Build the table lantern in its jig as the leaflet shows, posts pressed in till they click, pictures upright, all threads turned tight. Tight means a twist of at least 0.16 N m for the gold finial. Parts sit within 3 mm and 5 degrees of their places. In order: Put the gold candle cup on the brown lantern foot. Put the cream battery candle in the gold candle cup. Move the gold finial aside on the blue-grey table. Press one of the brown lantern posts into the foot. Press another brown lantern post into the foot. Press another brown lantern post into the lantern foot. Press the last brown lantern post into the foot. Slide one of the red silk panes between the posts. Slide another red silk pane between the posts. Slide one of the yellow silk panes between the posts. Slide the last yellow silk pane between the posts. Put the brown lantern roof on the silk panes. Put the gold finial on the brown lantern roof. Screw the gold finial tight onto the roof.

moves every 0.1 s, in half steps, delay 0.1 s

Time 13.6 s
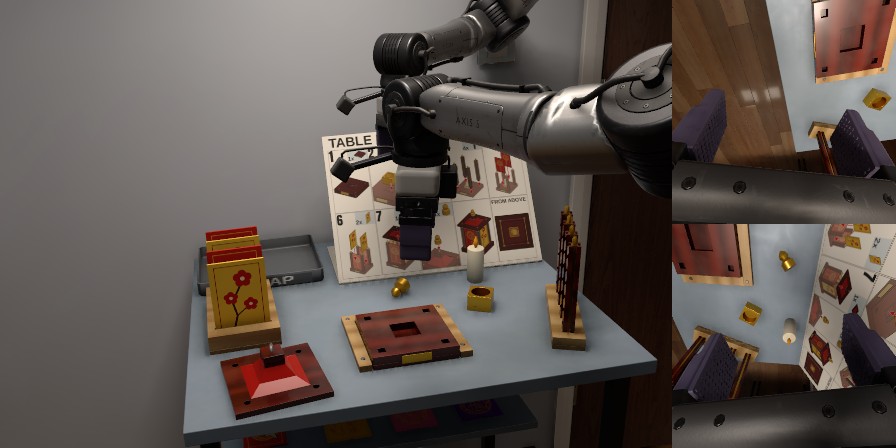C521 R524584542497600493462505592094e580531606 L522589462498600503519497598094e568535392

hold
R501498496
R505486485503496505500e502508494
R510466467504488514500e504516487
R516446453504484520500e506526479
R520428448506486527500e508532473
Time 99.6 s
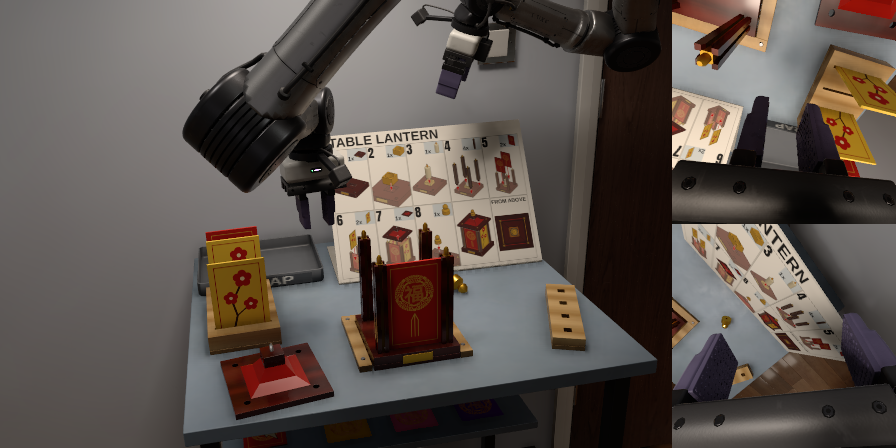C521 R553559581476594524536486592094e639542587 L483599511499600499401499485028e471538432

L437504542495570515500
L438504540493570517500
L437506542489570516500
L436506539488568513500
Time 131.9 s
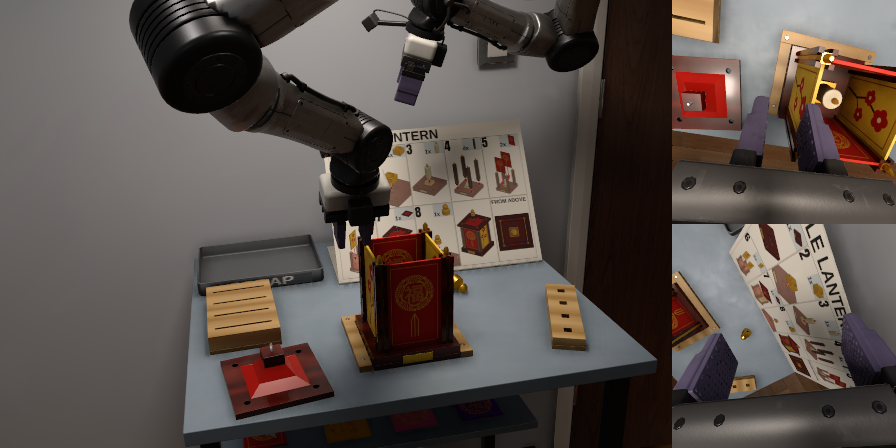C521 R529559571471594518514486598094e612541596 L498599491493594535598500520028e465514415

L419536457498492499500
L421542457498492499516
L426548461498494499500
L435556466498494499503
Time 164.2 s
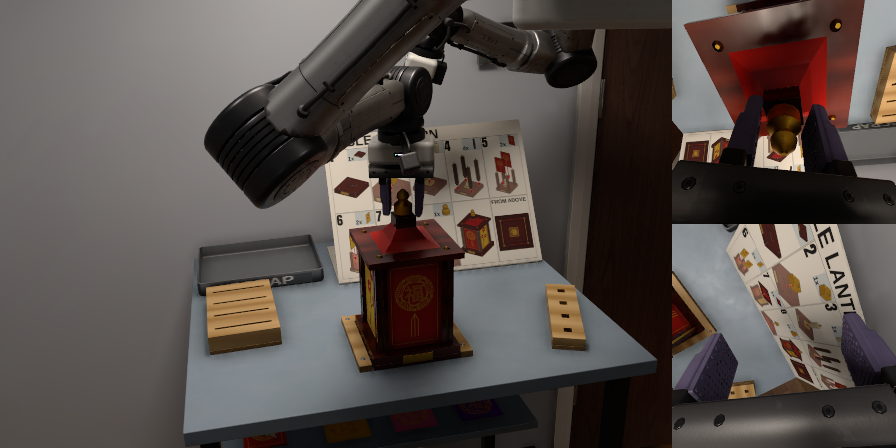C521 R529567571471594518514486598094e612550596 L521590497500600500400500496037e482548424

L500502500499384502500
L500500500499384502500
L500500500500384500500e557542486
L500500500500382500500
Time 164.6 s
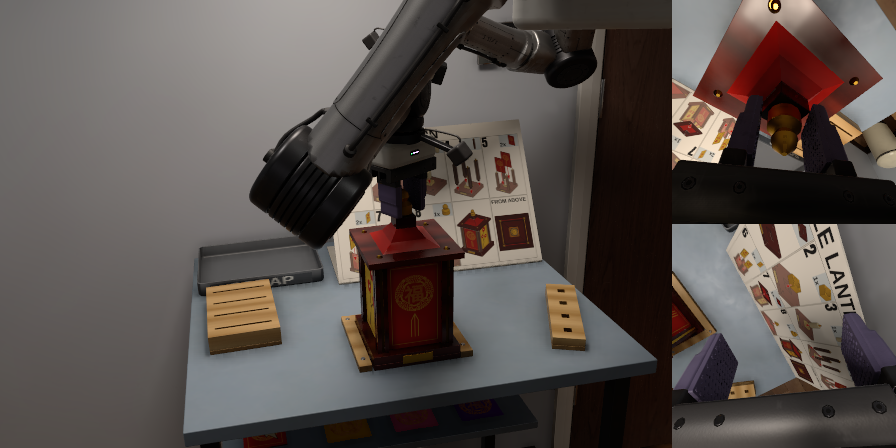C521 R529567571471594518514486598094e612550596 L521590497500600500437500422037e494558420

L500500500500382500500
L502500501500392500500
L502502501499406502500e559530497
L500502500499432502500
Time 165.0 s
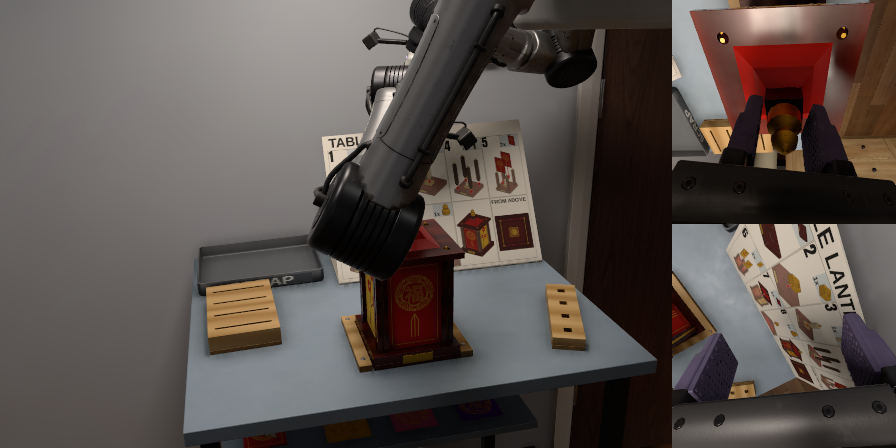C521 R529567571471594518514486598094e612550596 L521590497501600500505500400037e505564419

L498500499500466500500
hold
hold
hold
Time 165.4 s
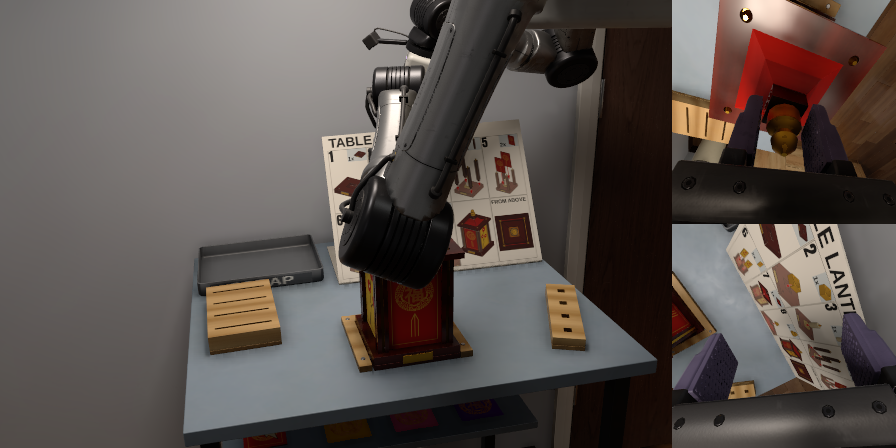C521 R529567570471594518514486598094e612549596 L521591497501600500535499406037e511567419

hold
L500498500501500502462
hold
hold
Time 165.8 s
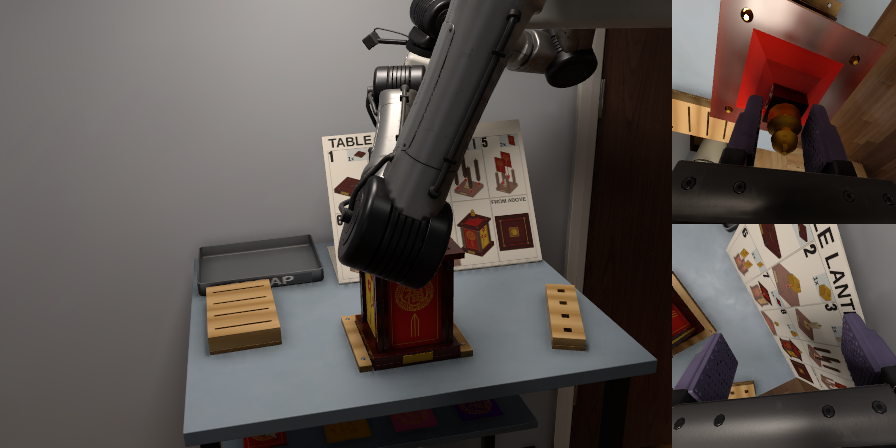C521 R529567571471594518514486598094e612549596 L521590497499600500535501406037e511567419

hold
hold
hold
hold
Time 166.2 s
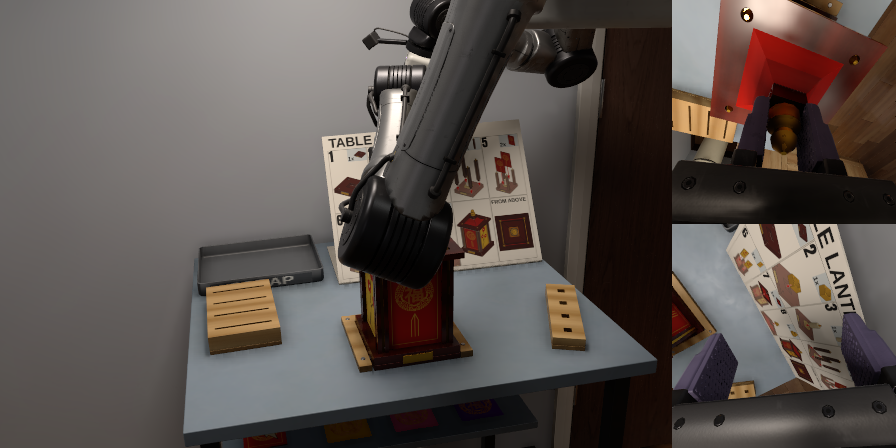C521 R529567571471594518514486598094e612549596 L521590497499600500535500406027e511567419

hold
L500500500500506500500
L500500500500532500500
L500500500500562500500
L500500500498590499500e438468504
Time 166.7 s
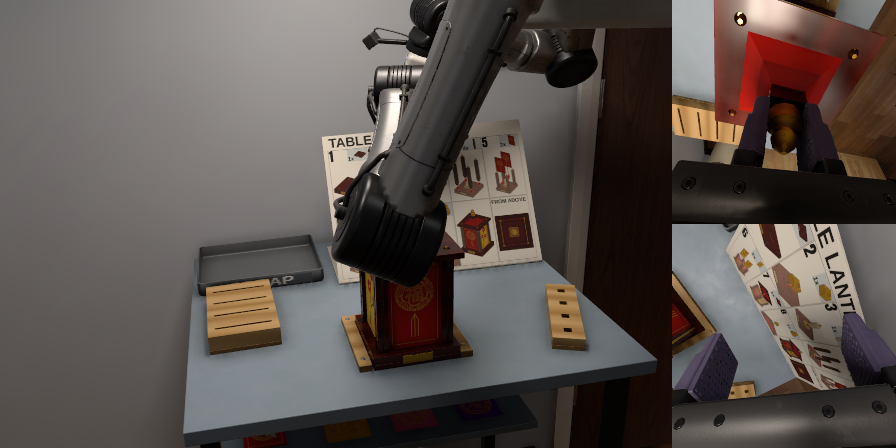C521 R529567571471594518514486598094e612549596 L521590497499600500513500401027e507565419

L500500500498604499500
L500500500500610500500
L500500500500610500500
L500500500498612499500e436454518
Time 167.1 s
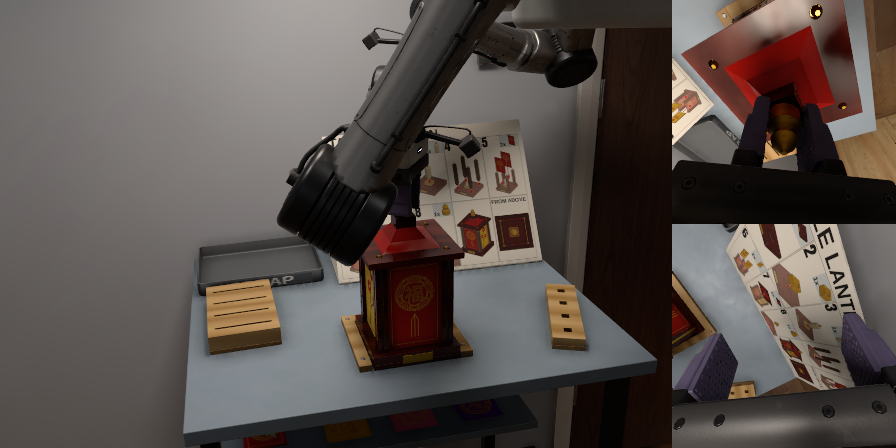C521 R529567571471594518514486598094e612549596 L521590497499600501448500414027e496559420

L500500500498612499500
L500500500500612500500
L500500500500612500500
L500500500499614502500
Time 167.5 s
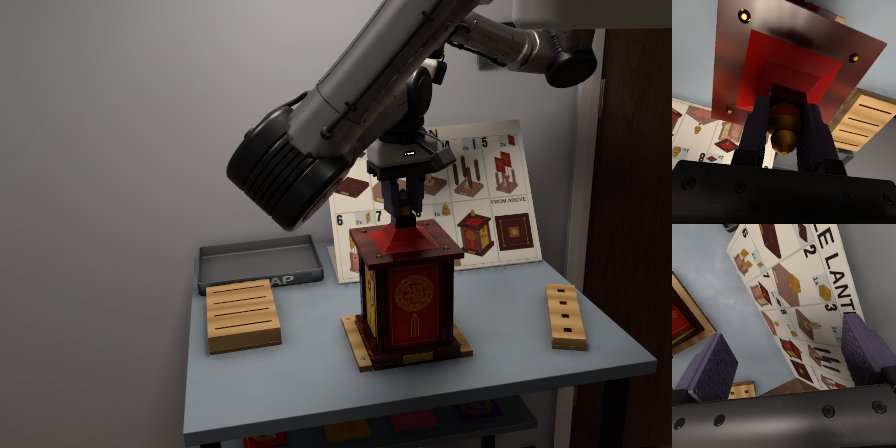C521 R529567571471594518514486598094e612549596 L521590497500600500401500488027e482547424

L500500500499612502500e456450528
L500500500499612502500
L500500500498610499500
L500500500498612499500
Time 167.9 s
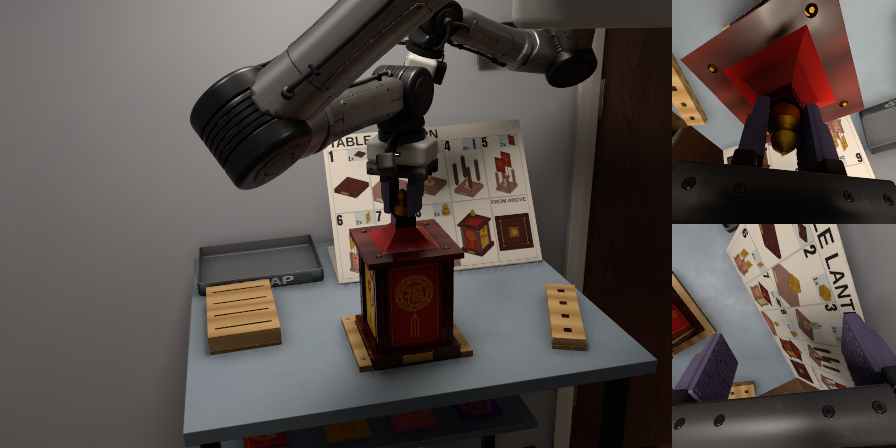C521 R529567571471594518514486598094e612549596 L521590497500600500423500564027e473537430

L500500500500612500500
L500500500500612500500
L502500501500612500500
L500500500500612500500e475444542
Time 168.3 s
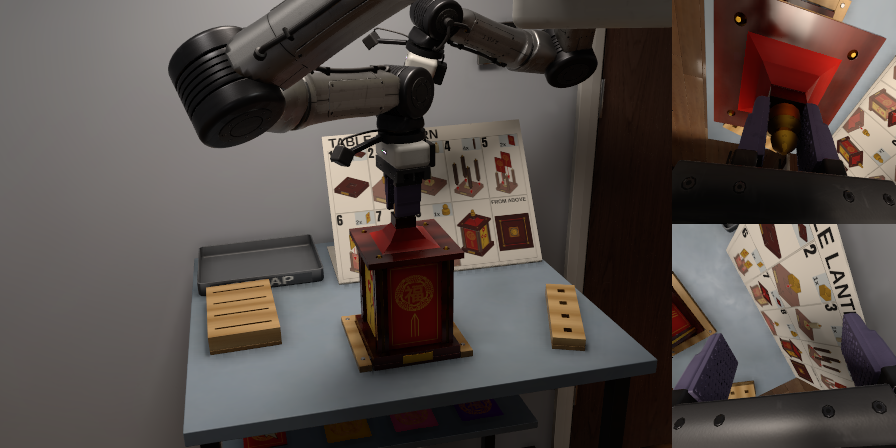C521 R529567571471594518514486598094e612549596 L521590497500600500494500600027e467527437

L500500500500612500500
L500500500500612500500
L500500500499612502500
L500500500499612502500
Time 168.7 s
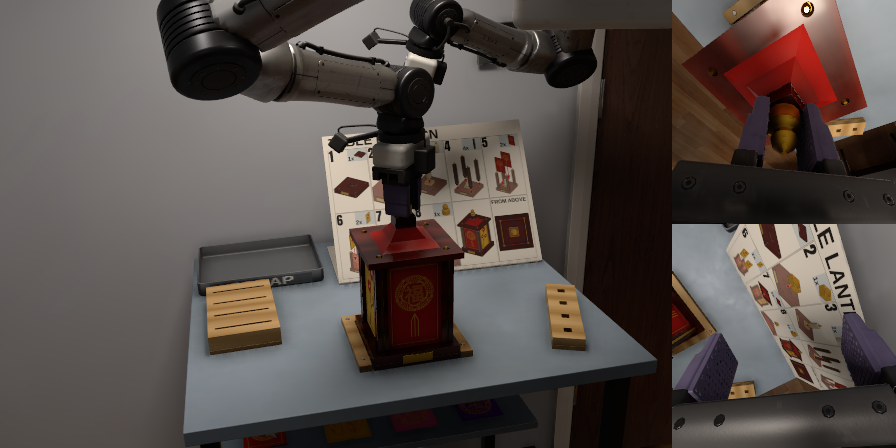C521 R529567571471594518514486598094e612550596 L521590497500600500568500574027e463515446

L502500501500610500500
L500500500498598499500
L500500500498580499500
L500500500500548500500
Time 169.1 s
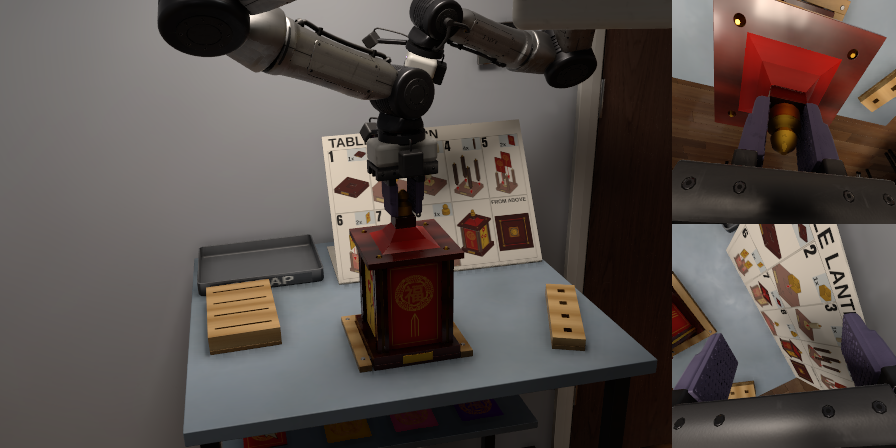C521 R529567571471594518514486598094e612550596 L521591497500600500598500518027e462507453

hold
L500500500500504500500
hold
hold
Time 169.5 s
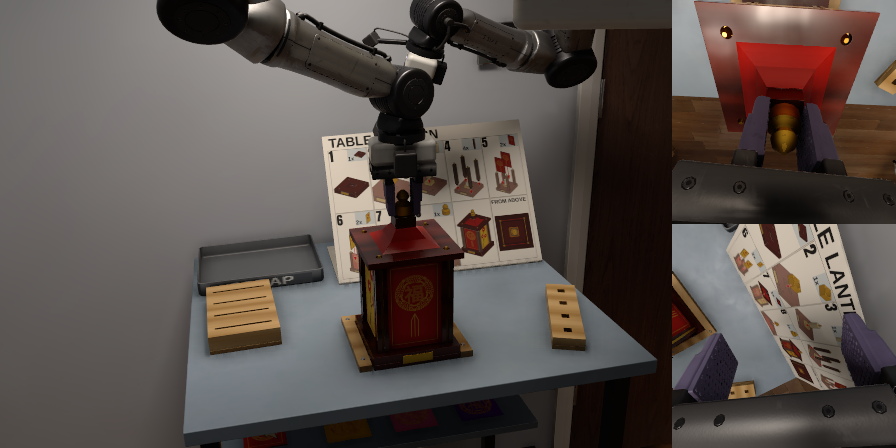C521 R529567571471594518514486598094e612550596 L521591497500600500600500504027e462504456

L500500500500498500511
hold
hold
hold
hold
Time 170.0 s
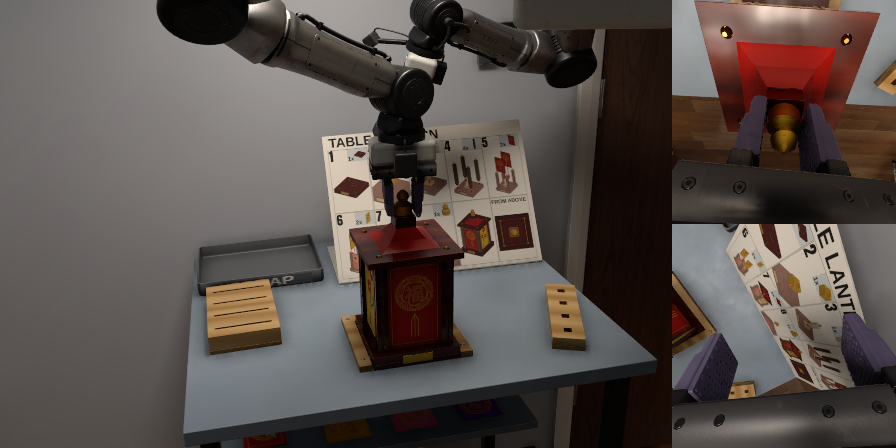C521 R529567571471594518514486598094e612550596 L521591497500600500600500504038e462504456

hold
L500500500500496500500
L502500501500470500500
L502500501500438500500
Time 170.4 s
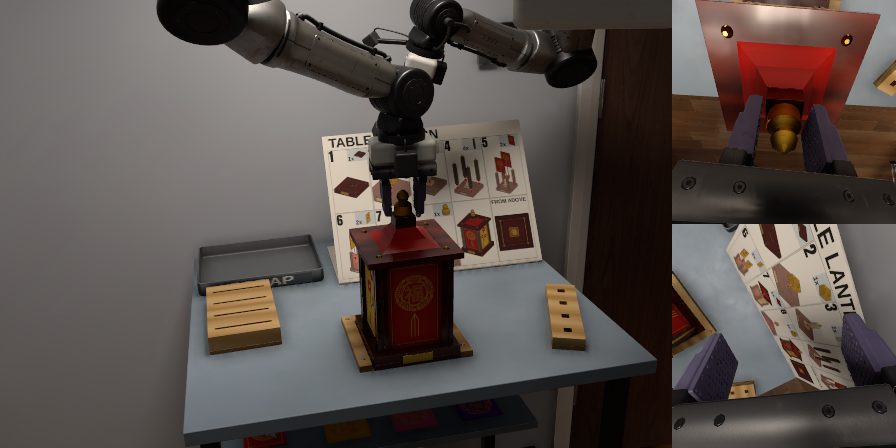C521 R529567571471594518514486598094e612550596 L521591497500600500600500508038e462504455

L500500500500412500500
L498500499500396500500
L500500500500390500500
L502502501500390500500
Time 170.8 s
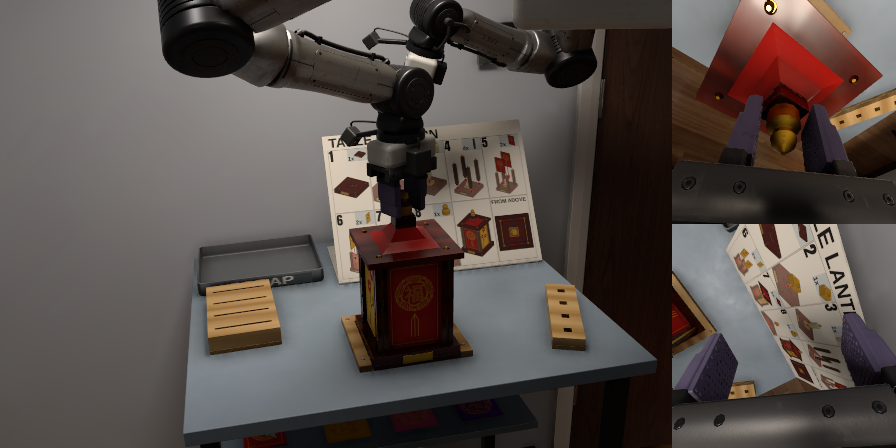C521 R529567571471594518514486598094e612550596 L521590497500600500567500574038e463515446

L500502500500390500500
L500500500500388500500
L500500500499388502500
L500500500501390502500
